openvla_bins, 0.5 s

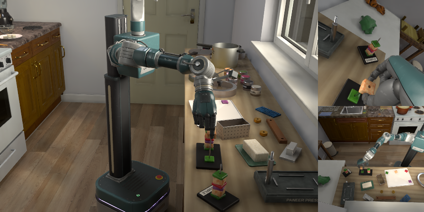R 175 88 1145, 11 92 37, -10 38 -92, 13, tips 14 27 124, 16 65 126, 6 45 63, -10 43 56, -22 41 51. Base. Camera 1500, 1 -92 -38

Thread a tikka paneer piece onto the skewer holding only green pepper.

126 179 151 125 144 90 1 129 128 128 128 128 128 128 128 128 128 128 128 128 128 128 128 128 128
